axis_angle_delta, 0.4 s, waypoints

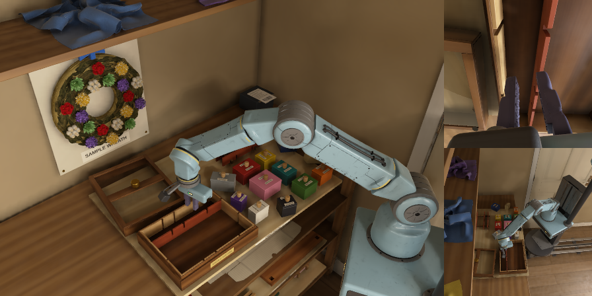R 682 129 95, 2 0 -100, -97 23 -2, 20. Camera 244 956 1015, 29 -74 -60, -93 -37 0

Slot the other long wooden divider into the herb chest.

position: 1.6 -9.5 0.3; rotation: -0.10 -0.07 0.99 35.2
